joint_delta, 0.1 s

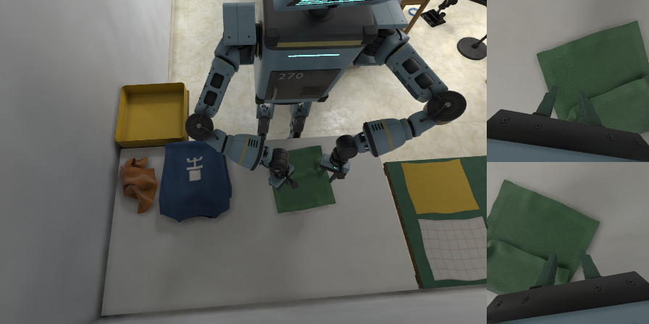R joints 79 31 -95 102 58 -63 33, 453 -72 96, 24 22 -94, 70 -71 1, 40. L joints 101 30 -125 113 -125 51 74, 421 122 94, 30 -12 -95, -42 -91 -2, 40. Torso joints 510. Base. Camera 712 -270 1114, -35 2 -94, 5 100 1

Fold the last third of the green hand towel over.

R530479495444594483368500 L517501507453628478315500 B500500500
